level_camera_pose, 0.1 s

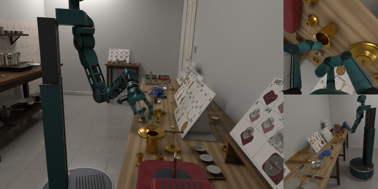R 26 386 958, 37 89 -26, 2 27 96, 39, tips 0 -31 146, -19 -11 99, -27 15 152. Base. Camera 535, 1 26 96, 100 -4 0
R506596490537589474502527596039t500500500i500500500m500500500 B500500500

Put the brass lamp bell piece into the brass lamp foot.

R511598477543587476509523597039
